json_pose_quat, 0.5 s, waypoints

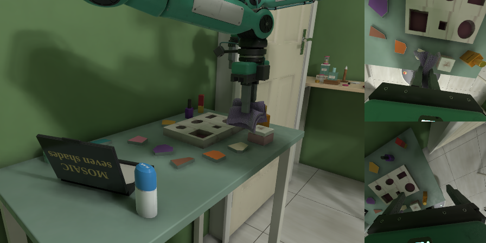R 587 -60 204, 0 0 -100, 0 -100 0, 110. L 382 115 120, -2 0 -100, 26 -97 0, 15. Camera -116 626 304, 81 -50 -31, -52 -85 1
{"right": {"position": [0.587, -0.060, 0.204], "rotation": [0.001, 1.000, 0.000, -0.001], "gripper": 0.110}, "left": {"position": [0.382, 0.115, 0.120], "rotation": [0.001, 0.992, 0.130, -0.009], "gripper": 0.015}}

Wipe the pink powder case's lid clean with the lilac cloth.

{"left": {"position": [0.387, 0.098, 0.117], "rotation": [0.003, 0.990, 0.141, -0.003], "gripper": 0.007}}
